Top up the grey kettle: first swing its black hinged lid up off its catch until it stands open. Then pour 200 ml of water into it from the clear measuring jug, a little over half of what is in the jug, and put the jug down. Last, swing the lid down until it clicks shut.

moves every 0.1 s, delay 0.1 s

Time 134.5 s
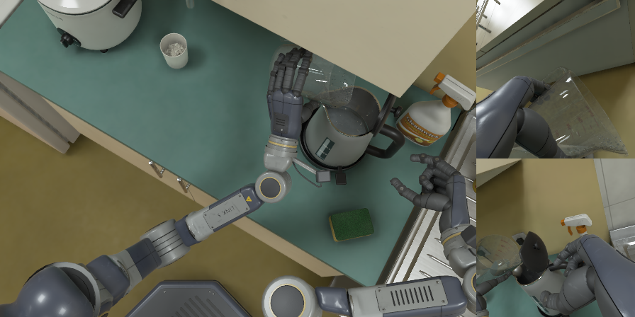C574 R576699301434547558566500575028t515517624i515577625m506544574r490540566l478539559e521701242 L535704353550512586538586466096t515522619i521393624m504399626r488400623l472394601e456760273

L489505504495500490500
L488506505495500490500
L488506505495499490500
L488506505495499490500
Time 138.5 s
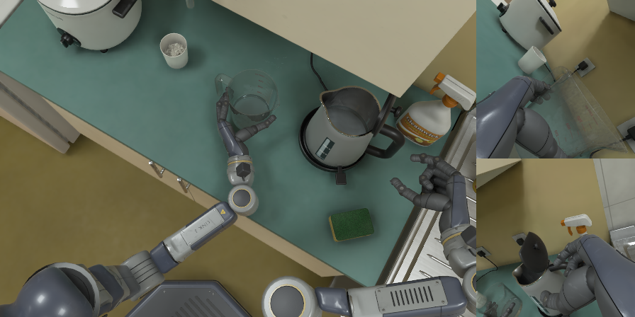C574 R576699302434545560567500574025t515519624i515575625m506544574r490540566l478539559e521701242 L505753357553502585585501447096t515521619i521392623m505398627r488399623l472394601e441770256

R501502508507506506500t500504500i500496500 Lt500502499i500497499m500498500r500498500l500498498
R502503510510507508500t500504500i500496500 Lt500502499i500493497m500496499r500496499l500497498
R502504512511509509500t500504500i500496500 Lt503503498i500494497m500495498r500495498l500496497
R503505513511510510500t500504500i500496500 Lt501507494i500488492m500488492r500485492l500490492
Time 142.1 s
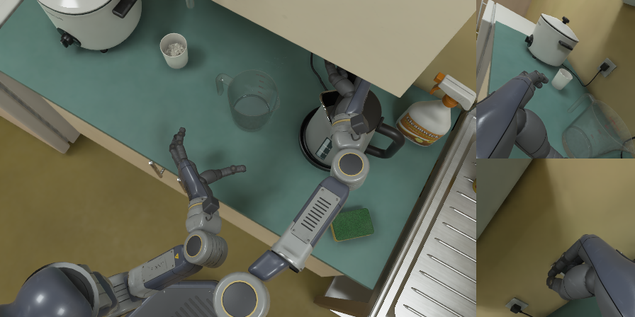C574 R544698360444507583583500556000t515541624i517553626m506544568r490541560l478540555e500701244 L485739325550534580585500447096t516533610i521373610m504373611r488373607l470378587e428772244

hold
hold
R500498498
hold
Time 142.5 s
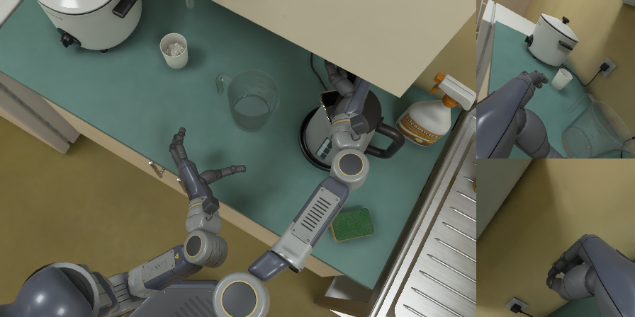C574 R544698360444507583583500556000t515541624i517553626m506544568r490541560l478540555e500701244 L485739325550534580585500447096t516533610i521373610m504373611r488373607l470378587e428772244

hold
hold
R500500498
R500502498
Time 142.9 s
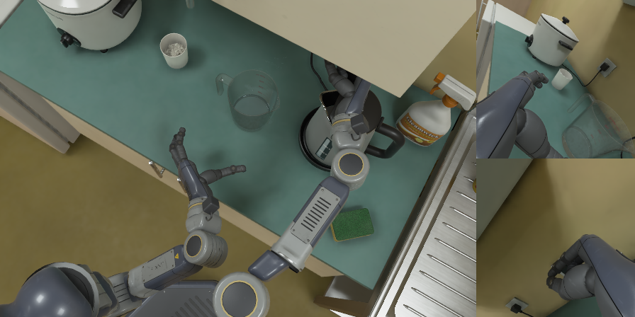C574 R544698360444507583583500556000t515541624i517553626m506544568r490541560l478540555e500701244 L485739325550534580585500447096t516533610i521373610m504373611r488373607l470378587e428772244

R500504498
R500505498
R500505498
R500505498
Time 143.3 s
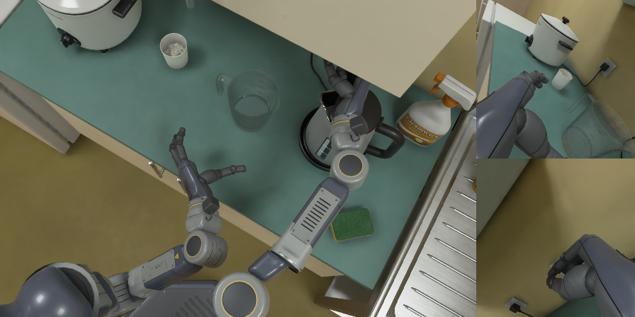C574 R544700360444507583583500556000t515541624i517553626m506544568r490541560l478540555e500702244 L485739325550534580585500447096t516533610i521373610m504373611r488373607l470378587e428772244

R500505498
R500506498t500503498
R500508498
R501509498
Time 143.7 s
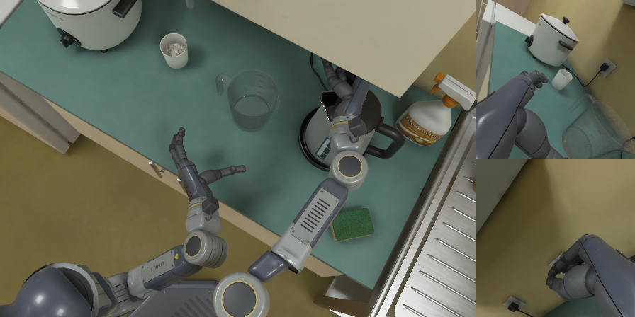C574 R543701360444508582583499556000t515541624i517553626m506544568r490541560l478540555e500703244 L485739325550534580585500447096t516533610i521373610m504373611r488373607l470378587e428771244

R501511498
R501512498
R502512498
R503514498
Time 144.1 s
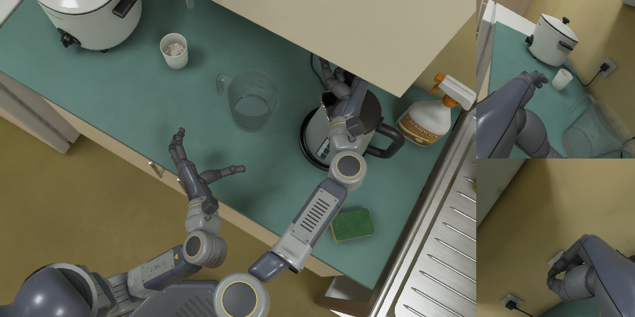C574 R543702360444510582582498557000t515541623i517552626m506544568r490541560l479540555e501703244 L485739325550534580585500447096t516533610i521373610m504373611r488373607l470378587e428771244

R503516497
R502500500500500500500
R502500500
hold
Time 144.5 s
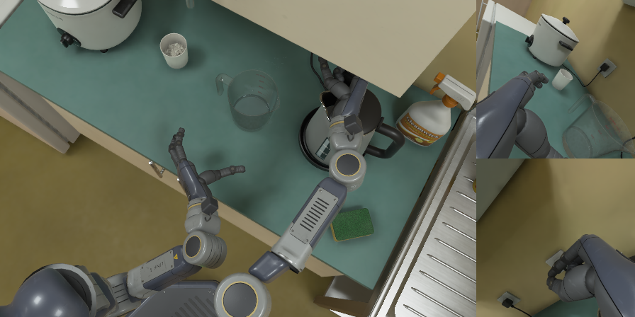C574 R543702361444515581582497557000t515541623i517552626m506544568r490541560l478540555e502703244 L485739325550534580585500447096t516533610i521373610m504373611r488373607l470378587e428772244

hold
R498499497
hold
L500500499
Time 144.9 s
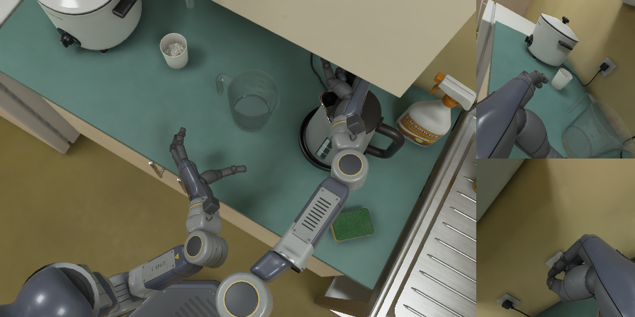C574 R544702361444512582582497557000t515541623i517552626m506544568r490541560l478540555e501703244 L485739325550534580585500447096t516533610i521373610m504373611r488373607l470378587e428772244

R499497498t501500500i500501500r500500501
R499492498t500489501i499512501m500500503r500500502l500500502
R499486494500501501500t500478501i498521501m500500505r500499505
R500482487499502500500t500477501i498523500m500500505r500499505
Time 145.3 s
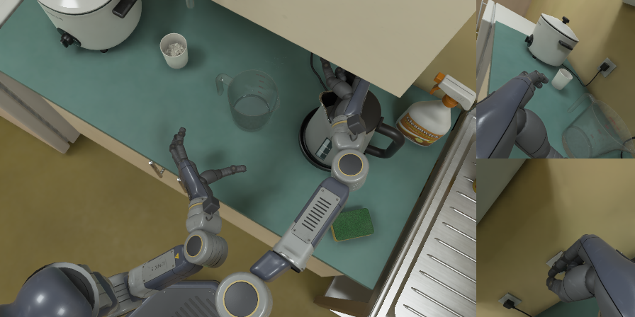C574 R544701360444512582582498557002t515535624i517559626m506544570r490541562l478540556e500702244 L485739325550534580585500447096t516533610i521373610m504373611r488373607l470378587e428772244

R499486475496503498500t500485500m500500502r500499503l500500502
R499493463494503497500i499506499m500500501r500500501
R500497455492504496500t500498500e466498494
R500499451491505496500l501499501e468498493
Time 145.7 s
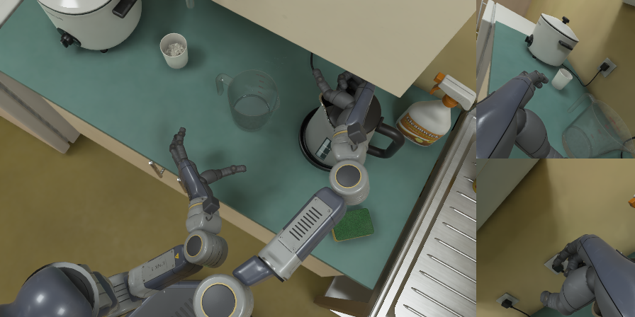C574 R544696348448519583585499553030t515516624i515578626m506544574r490540566l478540558e486701242 L485739325550534580585500447096t516533610i521373610m504373611r488373607l470378587e428772244

R500500450491505496500t500501500e471498492
R500501449491504496500t500501500i500499500e475497492
R500500451491504496500
R500499455492504496500
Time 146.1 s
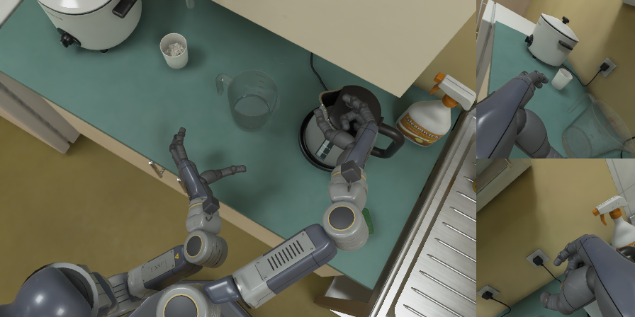C574 R544697327456533584589501546029t515516624i515578626m506544574r490540566l479539559e474700238 L485739325550534580585500447096t516533610i521373610m504373611r488373607l470378587e428772244

R500500462493503497500
R500500469494502497500
R500500477495502498500
R500500485497501499500
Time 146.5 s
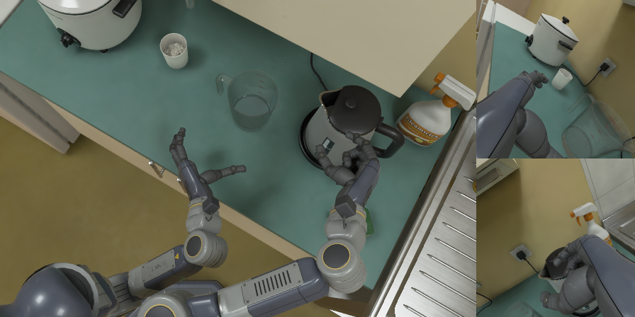C574 R544698311462543582591501541029t515516624i515577626m506544574r490540566l479539559e469700236 L485739325550534580585500447096t516533610i521373610m504373611r488373607l470378587e428772244

R500500492498500499500
R500500496
hold
hold
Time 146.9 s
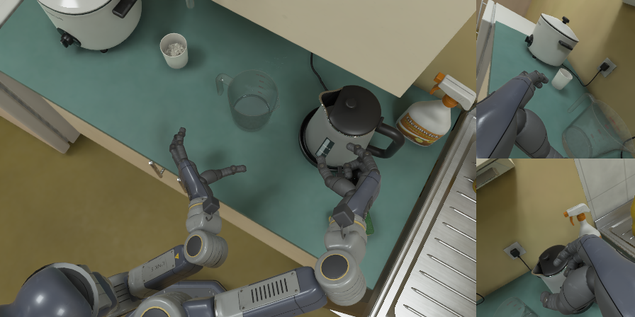C574 R544698309463546581591501541029t515516624i515577626m506544574r490540566l479539559e468700235 L485739325550534580585500447096t516533610i521373610m504373611r488373607l470378587e428772244

hold
hold
hold
hold
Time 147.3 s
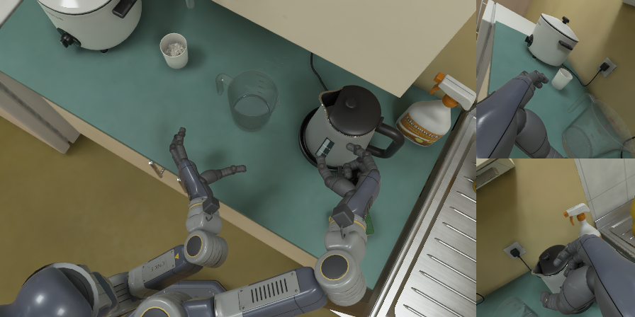C574 R544698309463546581591501541029t515516624i515577626m506544574r490540566l479539559e468700235 L485739325550534580585500447096t516533610i521373610m504373611r488373607l470378587e428772244

hold
hold
hold
hold
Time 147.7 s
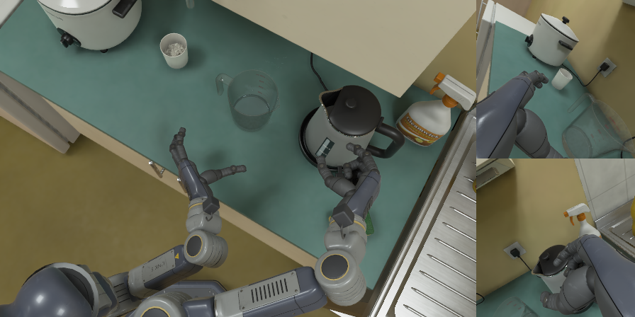C574 R544698309463546581591501541029t515516624i515577626m506544574r490540566l479539559e469700235 L485739325550534580585500447096t516533610i521373610m504373611r488373607l470378587e428772244

hold
hold
hold
hold
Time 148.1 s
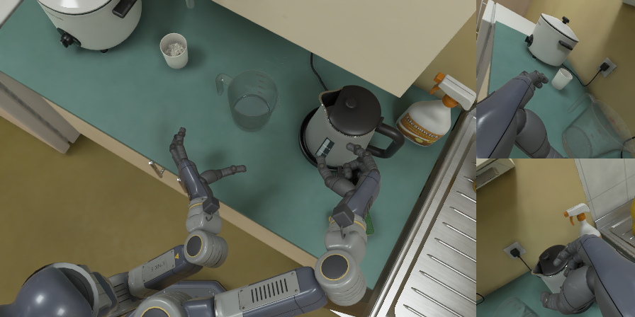C574 R544698309463546581591501541029t515516624i515577626m506544574r490540566l479539559e468700235 L485739325550534580585500447096t516533610i521373610m504373611r488373607l470378587e428772244

hold
hold
hold
hold
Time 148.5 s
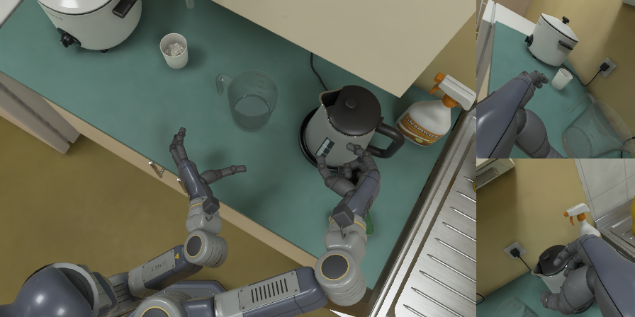C574 R544698309463546581591501541029t515516624i515577626m506544574r490540566l479539559e468700235 L485739325550534580585500447096t516533610i521373610m504373611r488373607l470378587e428772244

done
